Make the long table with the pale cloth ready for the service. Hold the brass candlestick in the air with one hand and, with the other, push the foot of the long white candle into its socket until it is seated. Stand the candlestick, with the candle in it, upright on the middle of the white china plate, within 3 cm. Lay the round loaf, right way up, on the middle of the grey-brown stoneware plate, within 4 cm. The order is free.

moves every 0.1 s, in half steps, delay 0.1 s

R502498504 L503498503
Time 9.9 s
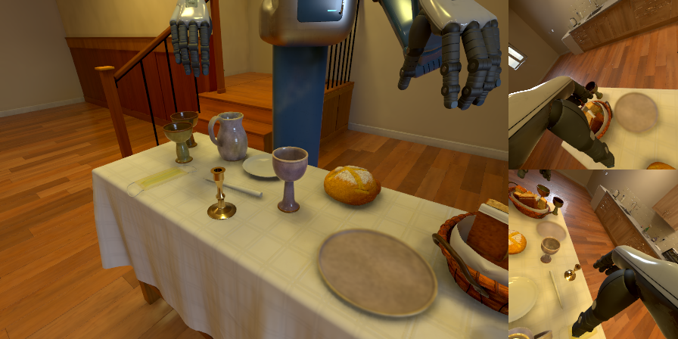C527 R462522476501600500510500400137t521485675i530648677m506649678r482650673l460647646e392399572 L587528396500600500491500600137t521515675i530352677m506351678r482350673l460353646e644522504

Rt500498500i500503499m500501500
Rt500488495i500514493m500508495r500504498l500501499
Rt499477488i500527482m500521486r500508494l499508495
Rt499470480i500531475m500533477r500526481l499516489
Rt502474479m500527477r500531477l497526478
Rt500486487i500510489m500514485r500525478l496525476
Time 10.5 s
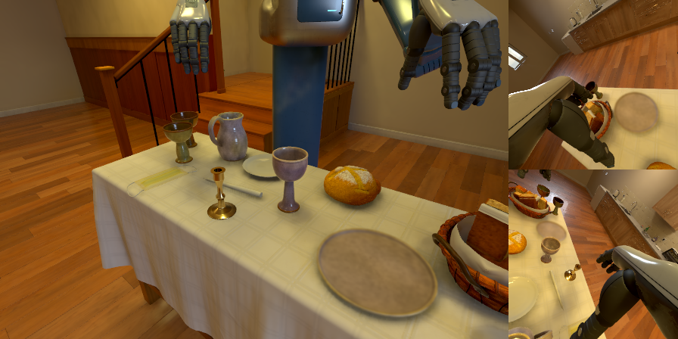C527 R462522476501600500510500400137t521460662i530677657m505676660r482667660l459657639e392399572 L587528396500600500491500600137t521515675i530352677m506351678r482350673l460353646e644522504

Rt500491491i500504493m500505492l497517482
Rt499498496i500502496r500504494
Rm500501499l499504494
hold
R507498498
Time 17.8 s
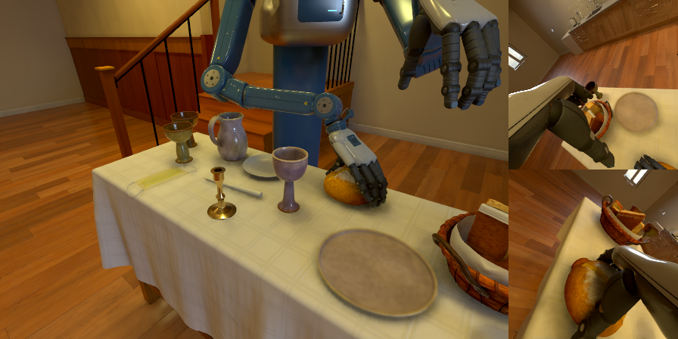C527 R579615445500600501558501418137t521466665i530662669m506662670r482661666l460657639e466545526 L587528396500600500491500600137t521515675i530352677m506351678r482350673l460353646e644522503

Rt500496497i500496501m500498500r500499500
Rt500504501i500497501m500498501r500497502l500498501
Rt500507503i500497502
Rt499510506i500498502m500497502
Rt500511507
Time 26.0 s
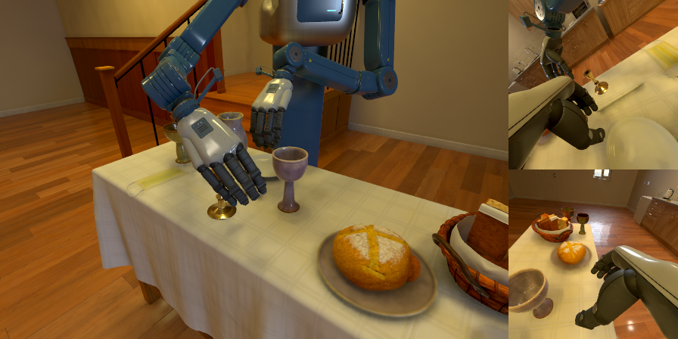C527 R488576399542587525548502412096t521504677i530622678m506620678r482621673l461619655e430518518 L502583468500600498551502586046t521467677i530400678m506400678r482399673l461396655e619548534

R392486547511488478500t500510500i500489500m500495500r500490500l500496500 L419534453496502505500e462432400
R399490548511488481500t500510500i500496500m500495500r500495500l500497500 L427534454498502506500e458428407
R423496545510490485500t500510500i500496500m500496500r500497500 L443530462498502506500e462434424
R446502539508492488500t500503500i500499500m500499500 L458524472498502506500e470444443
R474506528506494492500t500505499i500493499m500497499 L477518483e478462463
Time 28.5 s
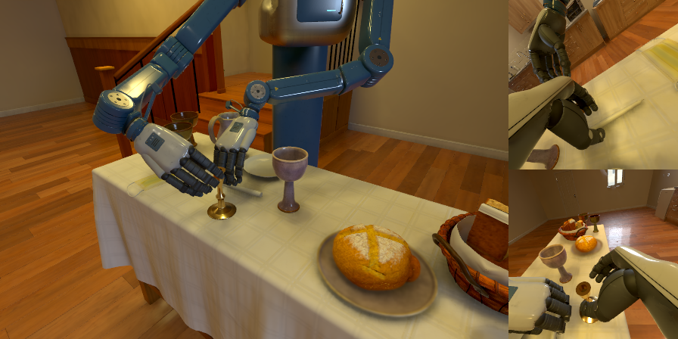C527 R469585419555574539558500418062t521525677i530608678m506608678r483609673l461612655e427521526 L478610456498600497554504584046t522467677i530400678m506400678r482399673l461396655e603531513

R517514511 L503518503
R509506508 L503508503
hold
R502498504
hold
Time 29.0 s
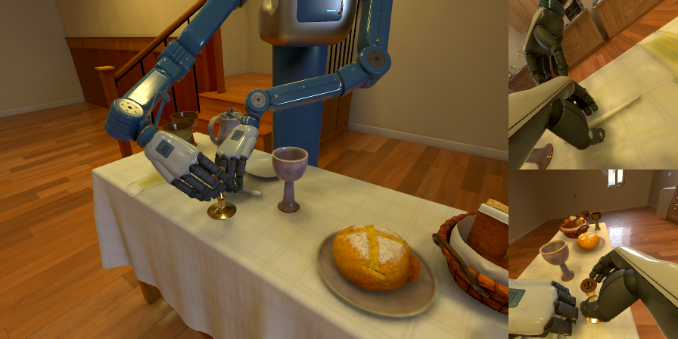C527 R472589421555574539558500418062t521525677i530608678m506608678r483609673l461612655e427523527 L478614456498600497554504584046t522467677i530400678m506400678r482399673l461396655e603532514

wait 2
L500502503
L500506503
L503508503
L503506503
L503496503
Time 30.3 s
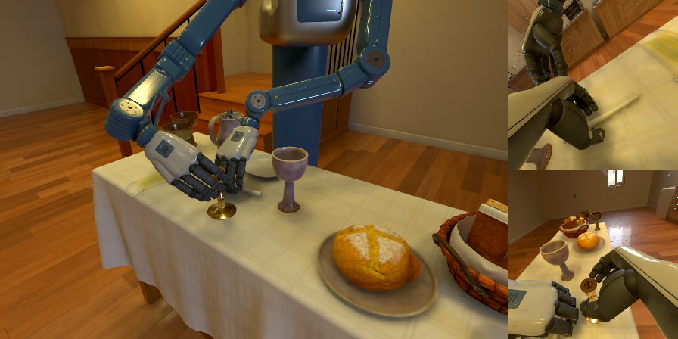C527 R472589421555574539558500418062t521525677i530608678m506608678r483609673l461612655e427523527 L478615456498600496554504584047t521467677i530400678m506400678r482399673l461396655e603532515

Rt500502500i500498500m500499500r500498500l500498500 L502504501t500497500i500501500m500501500r500502500l500502500
Rt500506500i500495500m500495500r500495500l500495500 L502504501t500494500i500505500m500504500r500505500l500505500
Ri500495500
Rt500505500i500495500m500496500r500495500l500495500 Lt501493499i500505500m500504500r500505500l500505500
Rt500504500i500495500m500496500r500495500l500495500 Lt501493499i500505500m500504500r500505500l500505500
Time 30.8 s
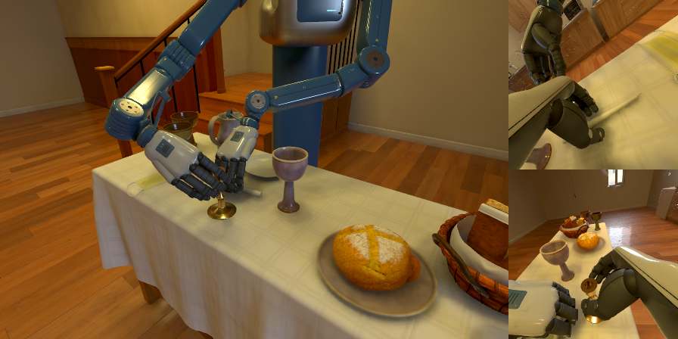C527 R472589421555574539558500418051t521531677i530603678m506603678r483604673l461607655e428523527 L478615456498600497554504584040t521465677i530405678m506404678r482404673l461401655e602532515

Rt500504500i500495500m500496500r500495500l500495500 Li500505500m500504500r500505500l500505500
Rt500504500i500495500m500496500r500495500l500495500 Lt500495500i500505500m500504500r500505500l500505500
Rt500504500i500495500m500496500r500495500l500495500 Lt500495500i500505500m500504500r500505500l500505500
Rt500504500i500495500m500496500r500495500l500495500 Lt500495500i500505500m500504500r500505500l500505500
Rt500505500i500495500m500496500r500495500l500495500 Lt500494500i500505500m500504500r500505500l500506500
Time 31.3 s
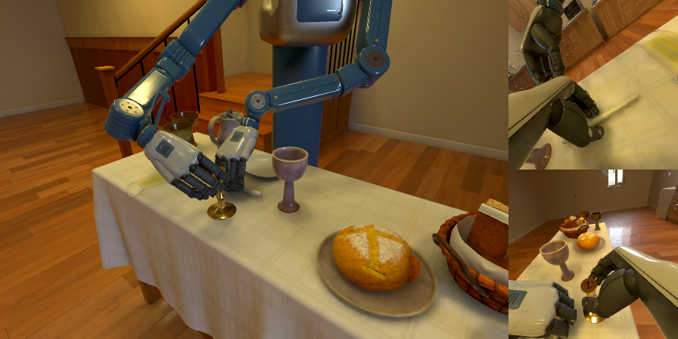C527 R472589421555574539558500418039t522536677i530595678m506597678r483596673l461599655e427523527 L478615456498600497554504584028t521461677i530413678m506410678r482412673l461409655e602532515

Rt499500500i500499500m500496500r500495500l500495500 Lt500493500i500505500m500504500r500505500l500506500
Rm500496500r500495500l500495500 Lt500493499i500505500m500504500r500505500l500506500
Rt500500499m500496500r500495500l500495500 Lt500492499i500505500m500505500r500505500l500506500
Rm500496500r500495500l500495500 Lt500493499i500500499m500505500r500505500l500506500
Rm500496501r500495500l500495500 Lt500495500i500499500m500505500r500499500l501506500
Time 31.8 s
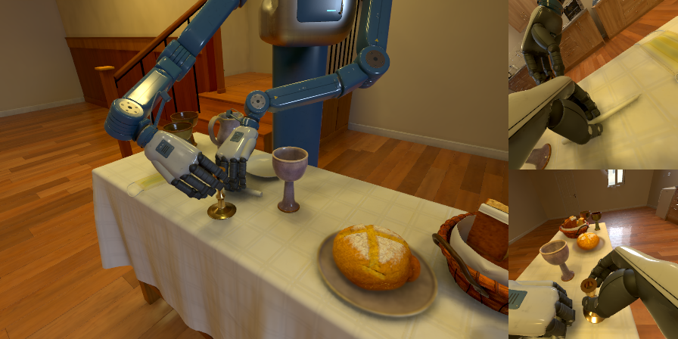C527 R472589421555574539558500418036t521536677i530595678m506591678r483588673l461591655e427523527 L478615456498600497554504584016t521454677i530419678m506416678r482419673l460418655e602532515

Rm500496500r500495500l500495500 L505504504498500499500t500499500m500505500
Rm500495500r500495500l500495500 Lt501489497i500506499m500502499r500502499l500499500
Rm500494500r500495500l500495500 L504504501t502480493i499512496m500505497r500503499
Ri500498500m499500500r500499500l500497500 Lt503472490i499515495m500507496r500503499l500498500
Rt501511498i500493498m500499498r500504500l500504500 Lr500503499
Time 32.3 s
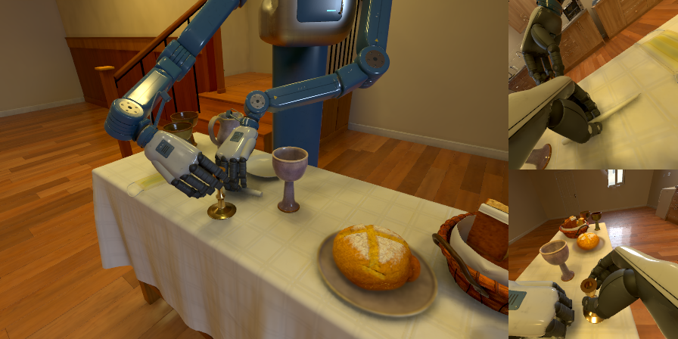C527 R472589421555574539558500418034t521536676i530595678m506586679r483581673l461583655e427523527 L478615456498600496554504584012t521451676i530419678m506418678r482419673l461420655e602532515

Rt501519496i500489497m500497497 Lt503474491i499515495m500508496l500501500
Rt501520495i499489497m500495498
Ri499488497m500495499r499500500l501500500 Lr501504499
Rr500499500l500499500
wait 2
R503492503 L503492503
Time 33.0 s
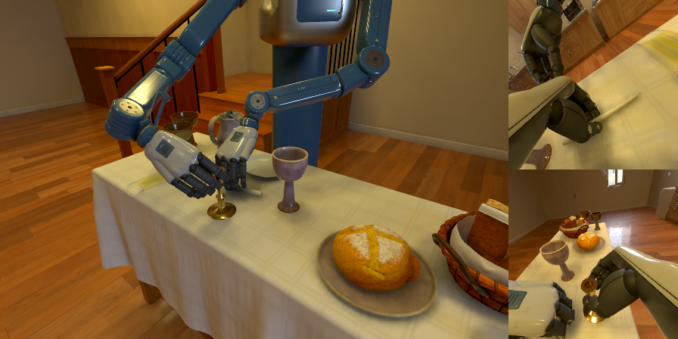C527 R472589421555574539558500418030t521539676i530594678m505585677r483584673l461587655e427523527 L478615456498600496554504584011t521451676i529419678m505418678r482420673l461421655e602532515

R503486503 L505480504
R503478505t502520495i499486497m501495498 L505460504500500503500
R507472511t503523494i499485496m501494497 L510442506502498507500
R510470519500502500500t504525493i499483495m501493497 L519428511504496514500e543498486
R515470526t504526493 L527422518504494519500e563490475
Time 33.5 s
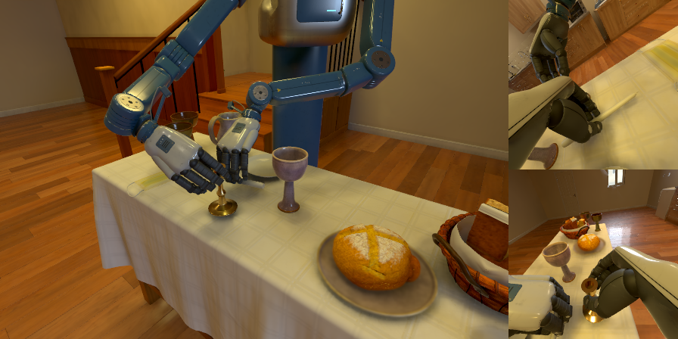C527 R473585423554574539557500418029t520539676i530594679m506586678r483584673l461587655e424522531 L479604457492600497553506585010t522450676i529419679m505419677r483421672l461421655e610532513

R518470534500504500500 L539424522508492528500t501475491i500516494e585490477
R522474542500506500500 L548428527512490536500e595516512
R529480553500506497500 L554434532513490540500e597538543
R533486560500506497500 L556436537512490542500e594540556
R534490562501506498500 L556438537512488544500e590536561
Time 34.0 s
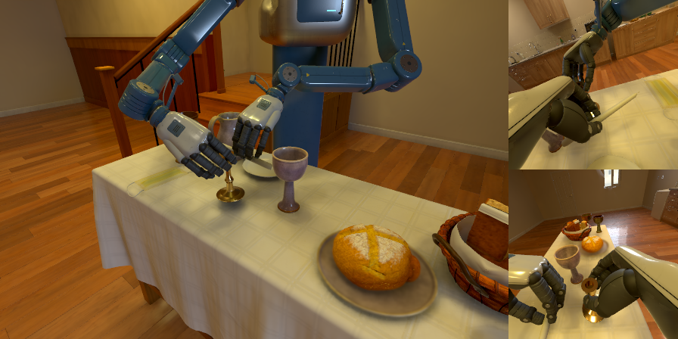C527 R480580435556575535553500415029t520540676i530594678m506586678r483584673l461587655e417522546 L490584465460592503541515590010t522450676i530419678m505419677r483421672l461421655e636538520

R532492564501506498500 L553440537512488544500
R534494562503506497500 L553442537514488543500
R534494562503506497500 L553442537512488544500
R532492561501506498500 L553442537512488544500
R534492562500506497500 L553442537512488544500
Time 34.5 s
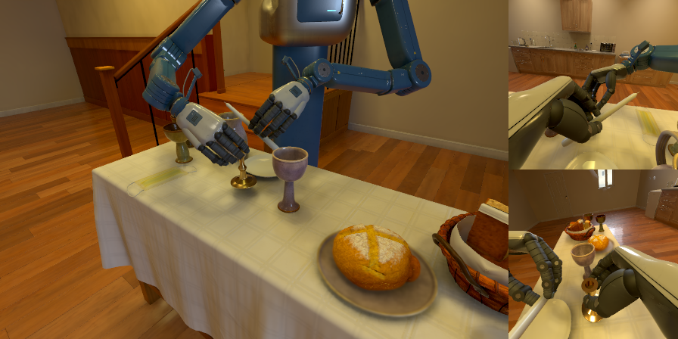C527 R488579451558575532548500412029t520540676i530594679m506586678r483584673l461587655e410520563 L502567474427568504523518596010t522450676i530419678m505419677r483421672l461421655e657548542

R534492562501504498500 L551440538511488546500
R534494562501504498500 L550442540511488546500e538522603
R535494561501506498500t505525493 L550442540514488546500
R534494562501506498500 L549444539514488546500
R535492564501506498500 L547444540511486546500
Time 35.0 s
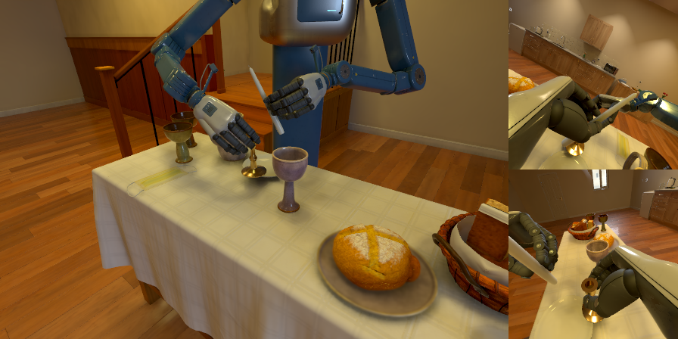C527 R497578468561574528542500409029t521540676i530594679m506586678r483584673l461587655e406517578 L515549484406533500505513599010t522450676i530419678m505419677r483421672l461421655e667553571

R535492564501506498500 L543446539509486545500t500475491
R535492561501504498500 L530454536510488540500
R533494560501504498500 L515462529508490533500
R529494553500504500500 L499476520506494526500
R525494545500504500500 L484488513504496519500
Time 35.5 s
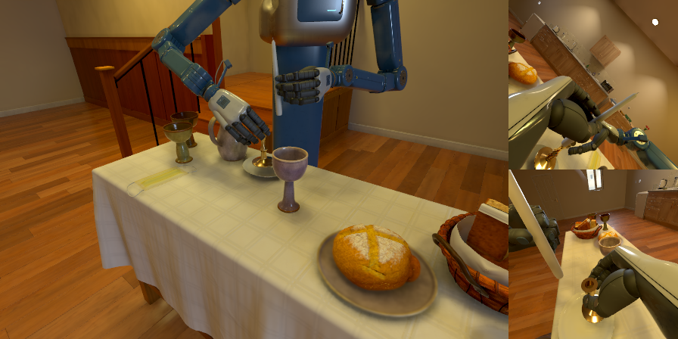C527 R505577484562575525537500407029t521540676i530594679m506585678r483584673l461587655e404512590 L521536491400502492492504600010t522450676i530419678m505419677r483421672l461421655e661557597

R521494534501504498500 L474498506502496513500
R518494528 L472504502
R512494520 L479504500
R507496514 L487504502
L496502502
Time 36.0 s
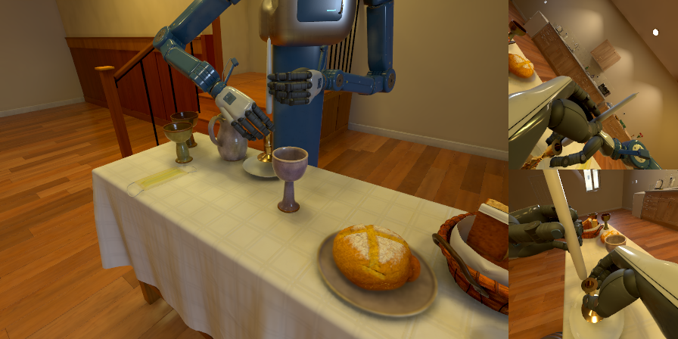C527 R509576490563574524535500406029t521540676i530594679m506585678r483584673l461587655e404511595 L514536491401497491490503599010t522450676i530419678m505419677r483421672l461421655e653559601

L500498503
hold
hold
hold
Lt499475491i498517493m501507497r500503499
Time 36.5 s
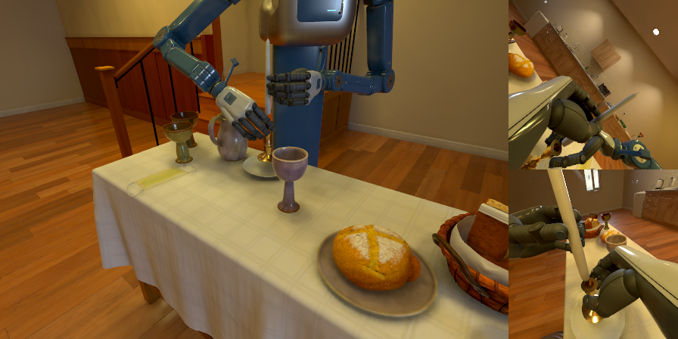C527 R509576490563574524535500406029t521540676i530594679m506585678r483584673l461587655e404511595 L514536491401497491490503599010t522450676i530419678m505419677r483421672l461421655e652559601

L502498504
hold
hold
hold
L502504501
R503494503499502502500 L500512500498500499500
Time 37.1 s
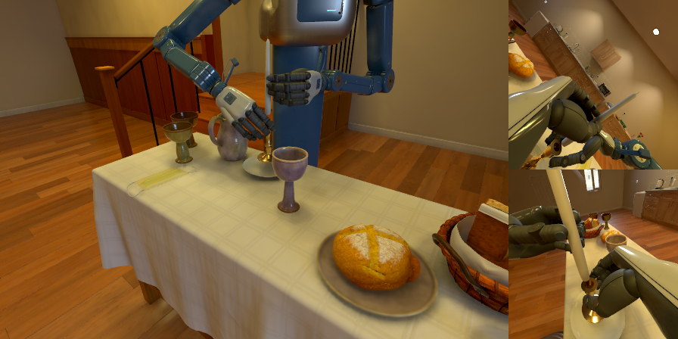C527 R509576490563574524535500406029t521540676i530594679m506585678r483584673l461587655e404511595 L514537492401497491490503599010t521450676i529419678m506419677r482421673l461421655e651559601

R503494503497502503500 L499516502
R502494501497500503500 L499518502498500499500
L499516502498500499500
R500496503499500502500 L502510501
L502504501
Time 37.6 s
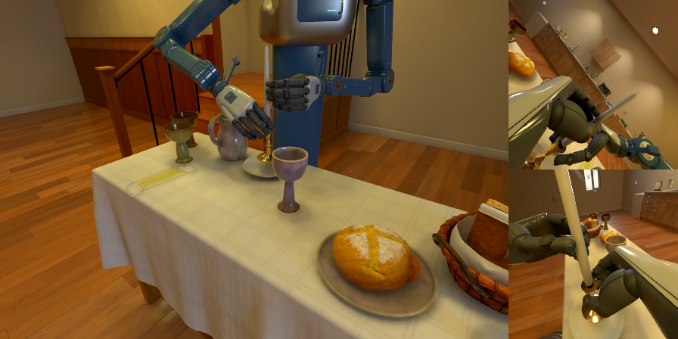C527 R509576490561576523535500406029t521540676i530594679m506585678r483584673l461587655e403511596 L513542491400498491491504599010t521450676i529419678m506419677r482421673l461421655e651559601

hold
hold
hold
L503498503
L505500504
L505502504
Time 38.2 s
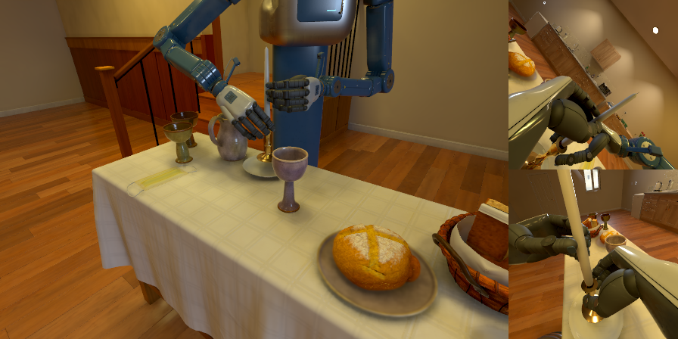C527 R509576490561576522535500406029t521540676i530594679m506585678r483584673l461587655e403511596 L513542491400498491490504599010t521450676i529419678m506419677r482421673l461421655e651559601

L503506503
L502510501
L502510501
L502508504
L502508504
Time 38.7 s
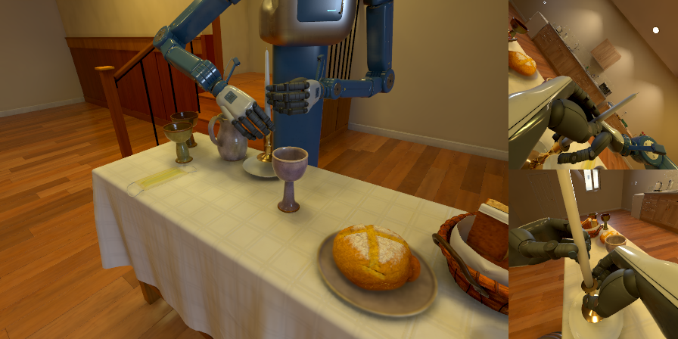C527 R509576490561576522535500406029t521540676i530594679m506585678r483584673l461587655e403511596 L513545491400498491490504599010t521450676i529419678m506419677r482421673l461421655e651559601

L503510503
L503508503
L503508503t498475491
L502506501
L502506501
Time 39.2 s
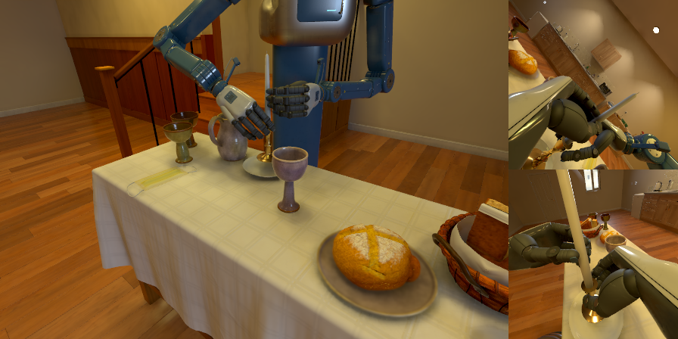C527 R509576490561576522535500406029t521540676i530594679m506585678r483584673l461587655e403511596 L513548491400498491490504599010t521450676i529419678m506419677r482421673l461421655e651559601

L502504504
L502504504
L503504503
L502504501
L502506501
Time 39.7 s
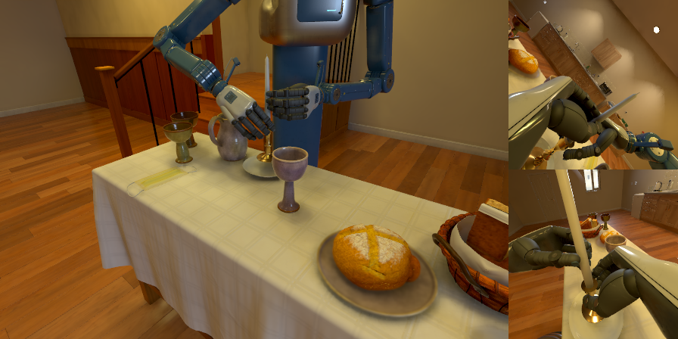C527 R509576490561576522535500406029t521540676i530594679m506585678r483584673l461587655e403511596 L513549491400498491490504599010t521450676i529419678m506419677r482421673l461421655e651559601

L503506503
R502494501 L503498503
hold
R500494503
hold
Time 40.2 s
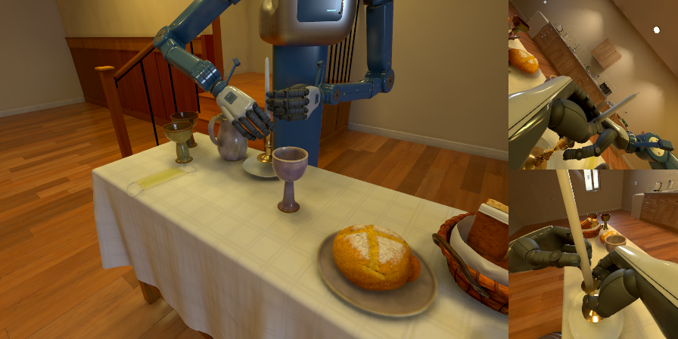C527 R509577490561576522535500406029t521540676i530594679m506585678r483584673l461587655e404511596 L513549491400498491490504599010t521450676i529419678m506419677r482421673l461421655e651559601

hold
hold
R502500501 L503502503
R503506500 L504510501
R503516500 L503520500
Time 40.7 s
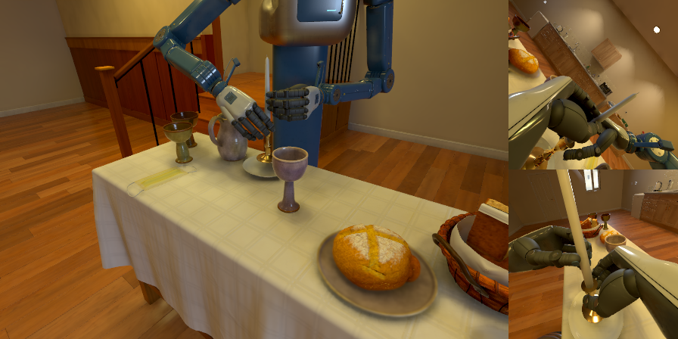C527 R509577490561576522535500406029t521540676i530594679m506585678r483584673l461587655e404512596 L513550491400498491490504599010t520450676i529419678m506419677r482421673l461421655e652559601

R503524500 L503526500
R503526500 L503528500
R502526501 L503528500
R502518501 L502520501
R500510503 L503512503
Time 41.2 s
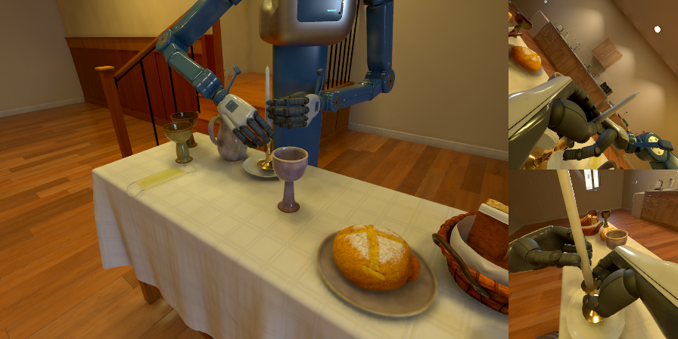C527 R509585489561576523535500406029t521540676i530594679m506585678r483584673l461587655e407515596 L514558490400498491490504599010t520450676i529419678m506419677r482421673l461421655e651559601

Lr500504498
hold
hold
R502496501
R502498501 L502502501
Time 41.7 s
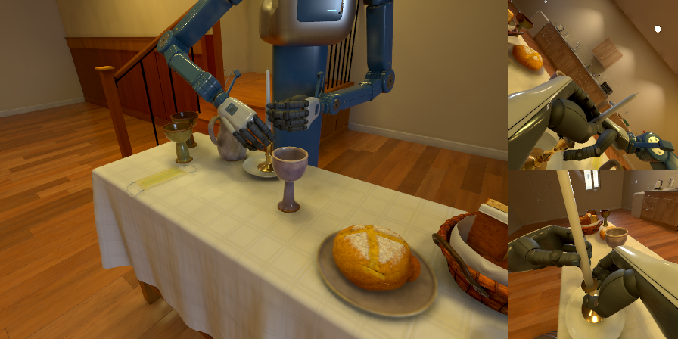C527 R509586490561576522535500406029t521540676i530594679m506585678r483584673l461587655e407516596 L514559490400498491490504599010t520451676i529419678m506419677r482421672l461421655e651559601

R502502501 L502504501
R502504501 L500506503
R500502503 L502506504
R500494503t503526492i499482494m500495498 L503496503
L502496501
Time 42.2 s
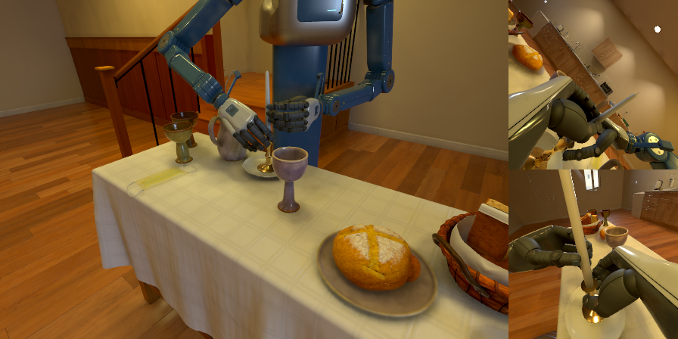C527 R509587490561576522535499406029t522540676i530594678m506585677r483584673l461587655e407516596 L514560490400498491490504599010t521450676i529419678m506419677r482421672l461421655e651559601

hold
hold
R502496501
hold
R502498501t502515496i499489497m500497499 Lt499485496i500510497m500504499r501502499
Rt500503500i500498500m500499500 Lt500497500i500502500m500501500r500501500
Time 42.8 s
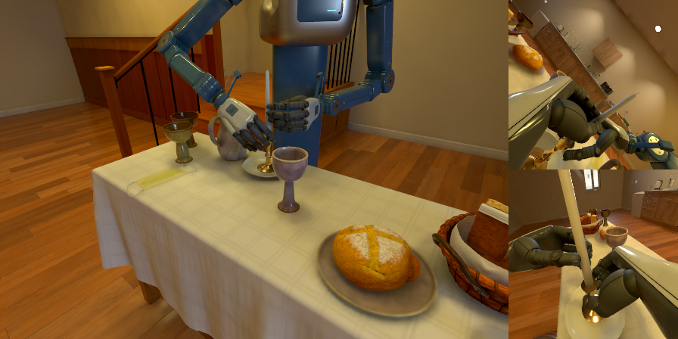C527 R509587489561576522535500406029t522540676i530595678m506585677r483584673l461587655e407516596 L514560490400498491490504599011t520451676i529419678m506419677r482421672l461421655e651559601

Rt500499500i500501500m500501500r500501500l500501500 Lt500501500i500499500m500499500r500499500l500499500
hold
Rt500500499i500501500m500501500r500502500l500502500 Lt500500499i500499499m500499499r500498500l500498500
Rm500502500r500502500l500502500 Li500499500m500499500l500498500
Rt500497500i500504500m500505500r500505500l500504500 Lt500503499i500496500m500496500r500496500l500495500
Rt500493500i500508499m500512500r500510500l500510500 Lt500507500i500490500m500492501r500489500l500491500
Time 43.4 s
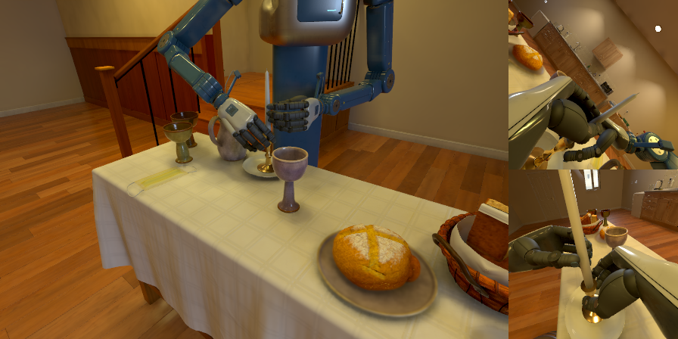C527 R509587489561576522535500406034t522537676i530597679m506588678r483586673l460589655e407516596 L514560490400498490490504599016t521453676i529417678m506417677r482419672l461419655e651559601

Rt500490500i500510499m500515500r500516500l500516500 Lt500510500i500488499m500489500r500489500l500491500
Rt500490500i500510499m500515500r500517500l500518500 Lt501510500i500488500m500488500r500488500l499485500
Ri500506500m500510500r500513500l500513500 Lt501508500i501491500m500490500r500489501l500485500
Ri500502500
Ri500499500
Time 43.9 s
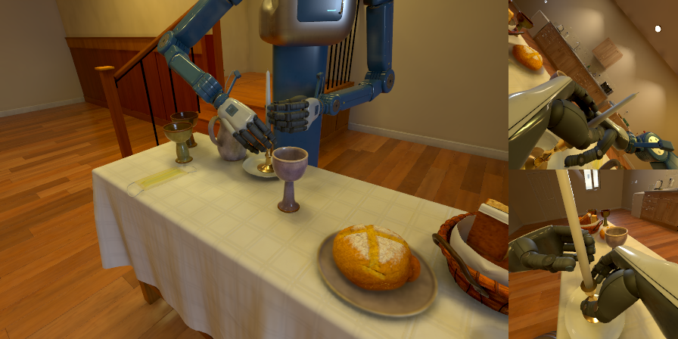C527 R509587489561576522535500406062t521525676i530610678m506607678r483608673l460611655e407516596 L514560490400498490490504599044t521466676i530401678m506401678r482402673l460399655e651559601

hold
hold
hold
R497494500t500497500i500503500m500504500r500504500l501504500 L507498504t500503500i500497500m500497500r500497500l500497500
R491492498t500494500i500506500m500507500r500507500l501507500 L517498504t500506500i500494500m500494500r500493500l500493500
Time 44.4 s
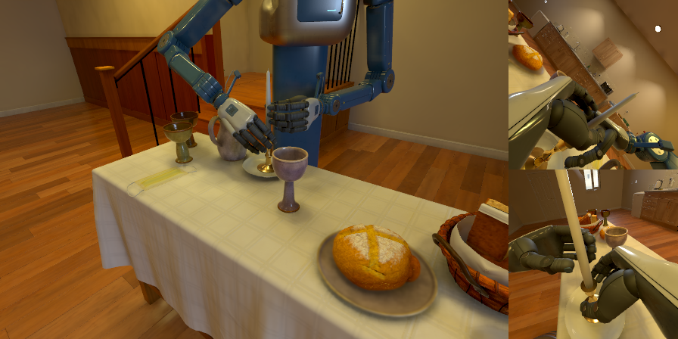C527 R509587489561576522535500406063t521524676i530609678m506608678r482609673l460612655e407516596 L514560490400498491490504599047t521468676i530399678m506400678r482399673l461397655e652559601

R481486494t500493500i500507500m500508500r500507500l500507500 L530496505t500509500i500491500m500491500r500490500l500490500
R472480492 L540492505t500511500i500490500m500489500r500489500l501490500
R459470486m500502500r500502500 L549478507t500510500i500490500m500490500r500490500l501492500
R449464483 L553460505l500494500
R437456478 L553436505
